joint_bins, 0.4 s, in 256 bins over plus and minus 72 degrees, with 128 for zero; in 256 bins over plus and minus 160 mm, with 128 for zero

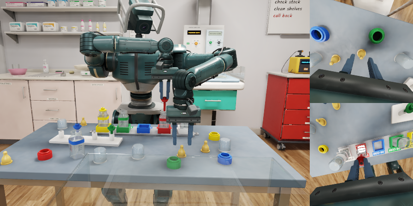R joints 105 -10 -89 88 -76 88 -82, 323 144 171, 0 1 -100, 0 -100 -1, 15. L joints 96 35 -107 79 -83 79 -136, 540 207 56, -1 0 -100, 2 -100 0, 39. Torso joints 349. Base. Camera 1267 150 354, -97 -5 -22, -5 100 1

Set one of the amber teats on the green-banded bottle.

122 128 121 131 122 122 130 25 122 127 126 126 124 122 128 91 128 128 128 128
